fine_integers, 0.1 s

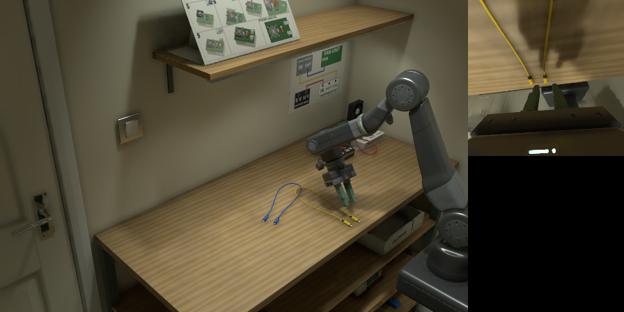R 417 64 60, -57 6 -82, -10 -100 0, 26. Base. Camera -373 1338 1021, 64 -60 -48, -68 -73 0
41748,6352,5970,-29636,1439,9268,2558,0,0,0

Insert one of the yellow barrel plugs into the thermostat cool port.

40133,6603,3515,-29641,1435,9260,2558,20,-13,-1
